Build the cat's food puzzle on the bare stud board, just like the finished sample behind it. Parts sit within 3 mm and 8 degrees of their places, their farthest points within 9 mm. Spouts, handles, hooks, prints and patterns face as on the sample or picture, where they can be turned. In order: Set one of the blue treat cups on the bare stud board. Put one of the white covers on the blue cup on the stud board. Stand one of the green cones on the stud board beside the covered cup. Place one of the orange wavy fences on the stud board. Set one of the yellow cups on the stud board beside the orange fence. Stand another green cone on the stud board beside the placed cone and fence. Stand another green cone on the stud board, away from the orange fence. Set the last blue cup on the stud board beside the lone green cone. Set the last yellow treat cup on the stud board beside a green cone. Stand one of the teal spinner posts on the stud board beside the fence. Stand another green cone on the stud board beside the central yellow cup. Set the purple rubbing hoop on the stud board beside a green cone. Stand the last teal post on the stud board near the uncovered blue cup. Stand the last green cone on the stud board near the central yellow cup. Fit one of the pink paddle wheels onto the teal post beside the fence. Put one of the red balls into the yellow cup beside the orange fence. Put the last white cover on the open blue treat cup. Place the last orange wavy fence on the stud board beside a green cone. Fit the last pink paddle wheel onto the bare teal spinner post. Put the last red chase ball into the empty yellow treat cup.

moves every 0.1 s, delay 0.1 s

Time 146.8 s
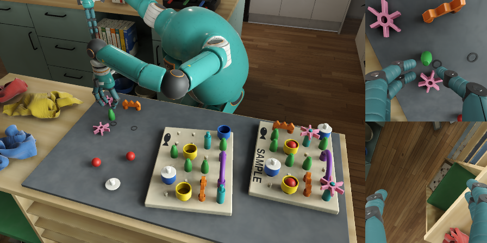C540 R389649613500600500528500404126t500425646i512574647m488574647e412620677 L425677492497600502583503444033t500525645i512476646m488476647e492634456

L500500500
hold
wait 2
L501506500
L501512501
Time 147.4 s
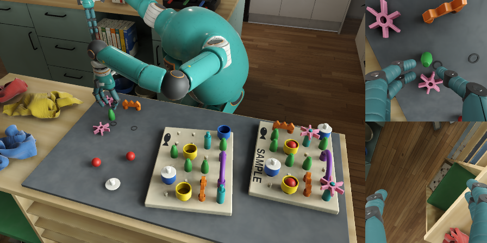C540 R389649613500600500528500404126t500425646i512574647m488574647e412620677 L425679493497600502583504444033t500525645i512476646m488476647e492635456

L501518501
L501522501
L500521500
L500517500t500496500i500503500m500504500
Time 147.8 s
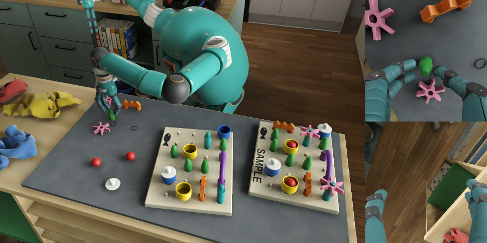C540 R389649613500600500528500404126t500425646i512574647m488574647e412620677 L425687493497600502583504444033t500525645i512476646m488476647e492639455

L500511501t500488500i500511500m500512500
L500507500i500511500
Lt500496499i500503499m500503499
Lt500489495i500507497m500509496
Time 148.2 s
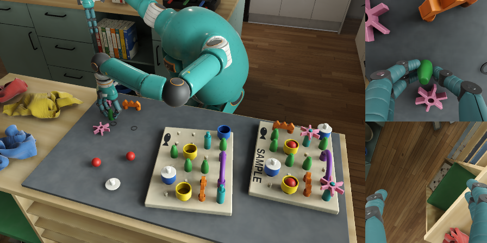C540 R389649613500600500528499404126t500425646i512574647m488574647e412620677 L425690493497600502583504444019t500518646i512482647m488482647e492641455

Lt500478488i500515493m500517492
Lt500473485i500520491m500522490
Lt500475486m500521491
Lt500475487i500520492m500522491
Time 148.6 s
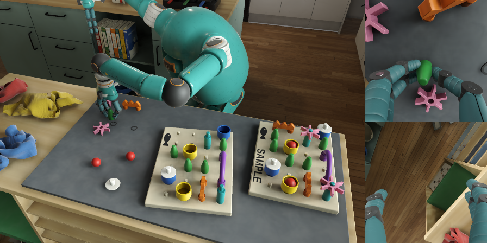C540 R389649613500600500528500404126t500425646i512574647m488574647e412620677 L425691493497600502583504444015t500516644i512483645m488483646e492641455

L500499500
L501494500
L503487498
L509480494
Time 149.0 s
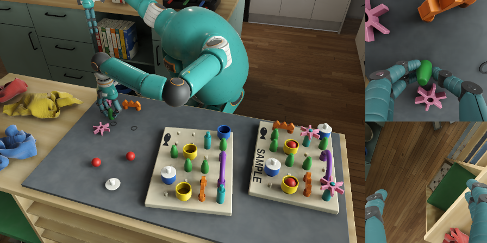C540 R389649613500600500528500404126t500425646i512574647m488574647e412620677 L426688492497600502583504444015t500515644i512483645m488483646e493640455

L515477490500499500500e514486494
L525480483500498500500e526486489
L534485478500497499500e536488486
L539490475500497499500
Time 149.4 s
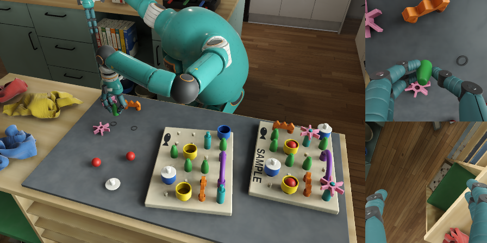C540 R389649613500600500528499404126t500425646i512574647m488574647e412620677 L436680486497600502584503446015t500515644i512483645m488483646e504635450

L541493473500497500500
L542495473500497500500
L541494473500497500500
L541495473501497499500
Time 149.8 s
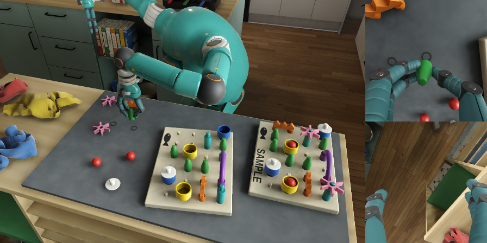C540 R389649613500600500528499404126t500425646i512574647m488574647e412620677 L454677474496600502587504450015t500515644i512483645m488483646e525632446

L542495473500497499500
L542495473500496500500
L541494473500496500500
L541495473500497499500
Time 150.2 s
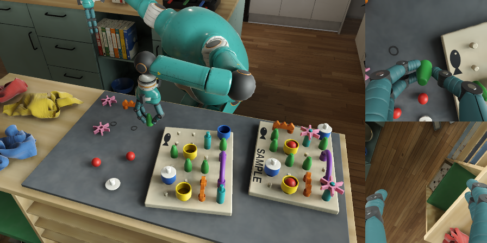C540 R389649613500600500528499404126t500425646i512574647m488574647e412620677 L470675464496600502589504454015t500515644i512483645m488483646e542629447

L541496473500497499500
L538499475500497500500
L533504479500498500500
L524511485
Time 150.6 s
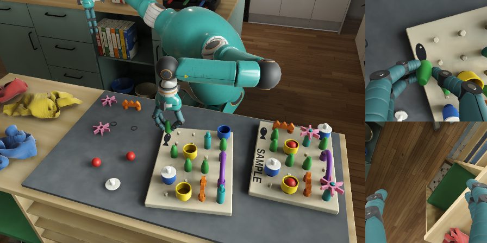C540 R389649613500600500528499404126t500425646i512574647m488574647e412620677 L488675452496600502591504458015t500515644i512483645m488483646e565623455

L514514491500499499500
L506512495
L501508498
L500504500t500476488i500521492m500523490
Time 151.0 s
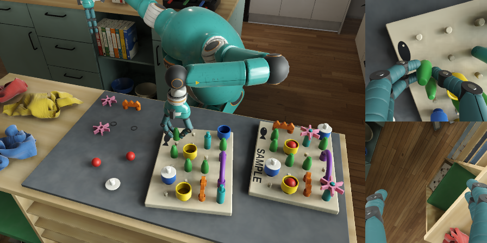C540 R389649613500600500528500404126t500425646i512574647m488574647e412620677 L492680449497600502591503459015t500515644i512483645m488483646e568622457

hold
hold
hold
L500503499501500502500
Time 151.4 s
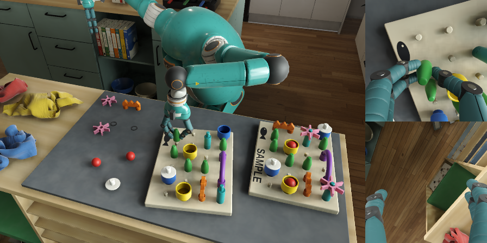C540 R389649613500600500528500404126t500425646i512574647m488574647e412620677 L492680449497600502591503459015t500516644i512484646m488483646e568622457

L500506498501500504500
L501507498
L500507499
L499509500
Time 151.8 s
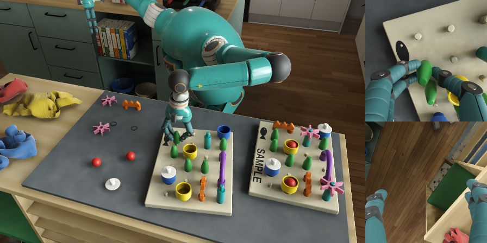C540 R389649613500600500528500404126t500425646i512574647m488574647e412620677 L492683448494600503591507459015t500516644i512484646m488483646e569621458

L500511500
L501514500
L501517500
L500514500501500500500
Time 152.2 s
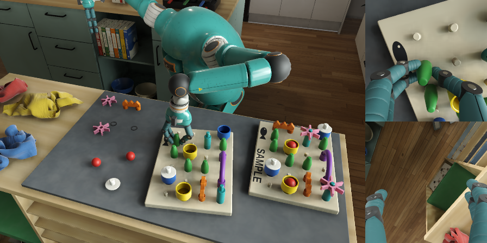C540 R389649613500600499528499404126t500425646i512574647m488574647e412620677 L491687448493600502591507459015t500516644i512484646m488483646e569621458

Lt500475487m500521491
hold
hold
L500505500t500487495i500511497m500511497
L500500500t500500501i500501500m500501500
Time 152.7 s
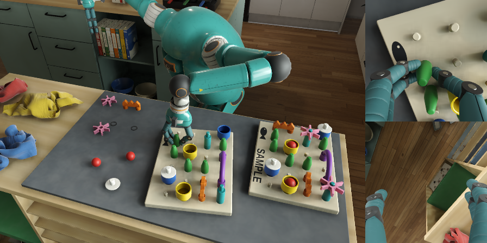C540 R389650613500600500528499404126t500425646i512574647m488574647e412620677 L491686448493600503591508459015t500516644i512483646m488483646e569621458

L500499500t500501500i500499500m500499500
Lt500502500i500498500m500498500
Lt500503499i500497499m500497499
hold
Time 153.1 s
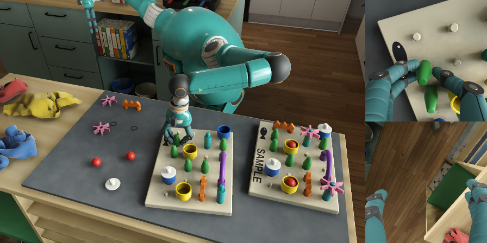C540 R389649613500600500528500404126t500425646i512574647m488574647e412620677 L491686448493600503591507459021t500519644i512481646m488480646e569621458

hold
Lt500501500i500499500m500499500
L500498500t500502501i500499501m500499501
L500492500t500503501i500498501m500499501
L500485500t500507501i500494501m500494501
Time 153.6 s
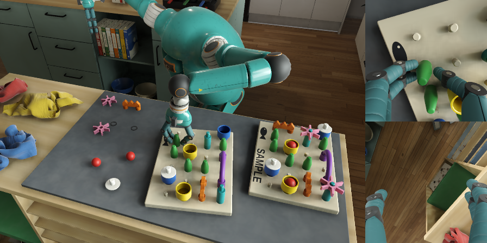C540 R389649613500600500528500404126t500425646i512574647m488574647e412620677 L491686448493600503591507459025t500521644i512479646m488478646e569621458

L500476500t500515501i500486500m500486500
L498469501i500487500m500487500
L488465504500499499500i500491500
L477467508500498499500
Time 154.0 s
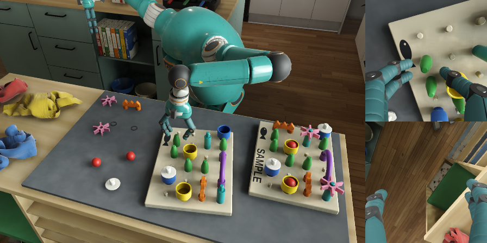C540 R389649613500600500528500404126t500425646i512574647m488574647e412620677 L491674449493600503591507460051t500535645i512466646m488466646e567621457

L464479513500498499500e460512479
L454493517500497499500t500501500e450511479
L450502518499497498500
L450505518499497498500
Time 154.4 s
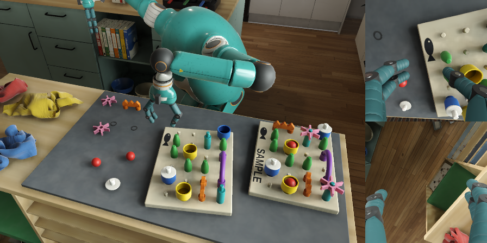C540 R389649613500600500528500404126t500425646i512574647m488574647e412620677 L477667454495600503592506462055t500536645i512464646m488464646e554625450

L450506518499497499500
L450506518499496499500
L450506519499496499500
L451507518499497499500
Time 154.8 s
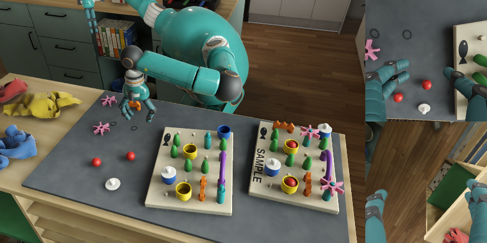C540 R389649613500600500528500404126t500425646i512574647m488574647e412620677 L453669463498600501595503468056t500537645i512464646m488464646e522631446

L451506518499497500500e449503510
L451506518500497500500e450502514
L454508517500497499500e455503516
L459512515499498499500
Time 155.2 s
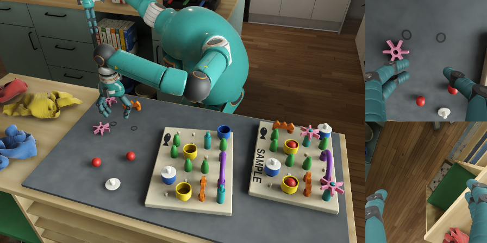C540 R389649613500600500528500404126t500425646i512574647m488574647e412620677 L432672471499600501596501472056t500537645i512464646m488464646e500633452

L470515511499498500500
L481518507
L491516503
L497511501
